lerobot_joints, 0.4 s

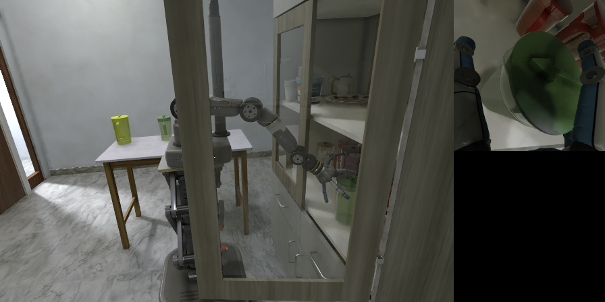R joints -73 86 56 12 -17 81, 230 622 150, 30 76 -58, 93 -38 0, 126, tips 0 -83 118, 78 0 121, 0 83 118, -94 0 110. Torso joints 279. Camera 1089 66 661, -94 9 -34, 11 99 -5
{"j1.pos": -72.6, "j2.pos": 86.0, "j3.pos": 56.1, "j4.pos": 12.4, "j5.pos": -17.2, "j6.pos": 81.0, "grip.pos": 100, "thumb_x.pos": 0.0, "thumb_y.pos": -82.7, "thumb_z.pos": 118.1, "index_x.pos": 77.8, "index_y.pos": 0.0, "index_z.pos": 120.6, "middle_x.pos": 0.0, "middle_y.pos": 82.7, "middle_z.pos": 117.9, "ring_x.pos": -94.1, "ring_y.pos": 0.0, "ring_z.pos": 110.0, "t1.pos": 278.7}

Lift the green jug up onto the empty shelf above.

{"j1.pos": -72.5, "j2.pos": 88.6, "j3.pos": 51.2, "j4.pos": 14.4, "j5.pos": -14.8, "j6.pos": 79.0, "grip.pos": 100, "thumb_x.pos": 0.0, "thumb_y.pos": -82.7, "thumb_z.pos": 118.1, "index_x.pos": 78.4, "index_y.pos": 0.0, "index_z.pos": 120.3, "middle_x.pos": 0.0, "middle_y.pos": 82.8, "middle_z.pos": 117.8, "ring_x.pos": -94.2, "ring_y.pos": 0.0, "ring_z.pos": 109.9, "t1.pos": 278.7}
